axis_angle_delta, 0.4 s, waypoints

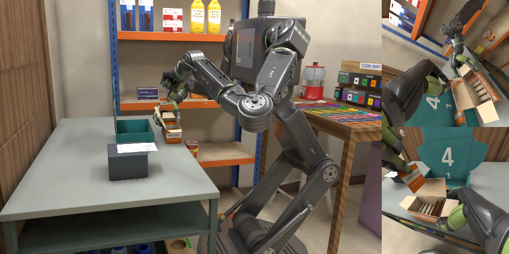R 380 -94 63, -1 67 -74, 100 0 -1, 54, tips 14 12 124, 24 81 125, 6 81 125, -10 43 56, -22 41 51. L 393 -16 181, 34 -30 -89, 1 95 -32, 0, tips 15 -39 124, 16 -54 126, 6 -45 63, -10 -41 56, -22 -42 51. Base. Camera 593 1127 372, -24 -94 -26, -97 24 2

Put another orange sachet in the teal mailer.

right position: 0.0 0.0 0.0; gripper: 3.9; thumb: 0.0 1.5 -0.2; index: 0.0 -0.7 -0.1; middle: 0.0 -0.8 -0.2; ring: 0.0 -0.1 0.0; little: 0.0 0.0 0.0
left position: 7.3 -1.2 -0.3; rotation: -0.78 0.46 -0.43 8.1; thumb: 0.2 -1.2 -0.4; index: 0.2 1.3 -0.5; middle: 0.0 0.0 0.0; ring: 0.0 -0.2 -0.1; little: 0.0 0.0 0.0
base: 0.0 0.0 0.0
